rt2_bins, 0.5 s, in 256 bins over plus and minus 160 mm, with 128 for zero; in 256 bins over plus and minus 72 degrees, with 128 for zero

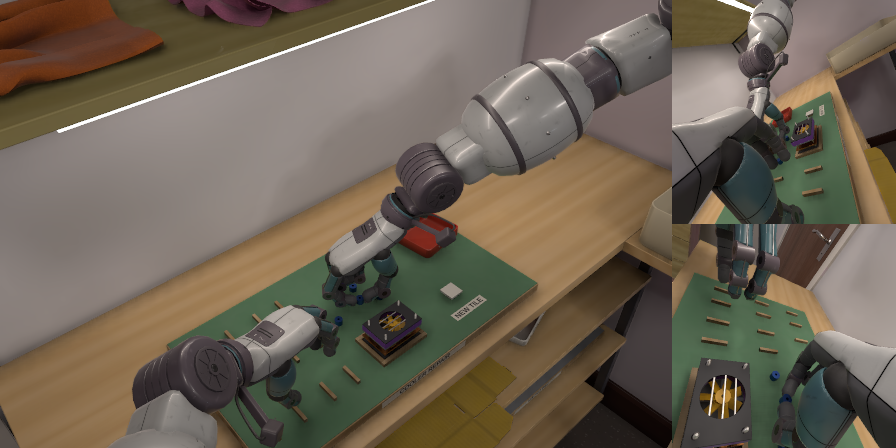R 686 -5 39, -1 0 -100, 50 86 0, 0, tips 24 43 133, 27 72 135, 8 56 79. L 595 172 95, 11 -32 -94, -31 89 -34, 62, tips 21 -17 153, 33 -99 154, 9 -99 154. Base. Camera 135 471 799, 61 -48 -63, -64 -77 -3

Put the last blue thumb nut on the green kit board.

0 128 128 116 128 128 128 255 128 128 128 128 129 128 128 128 128 128 128 128 128 128 128 123 128 128 128 128 128 128 128 128 128 128 128 128
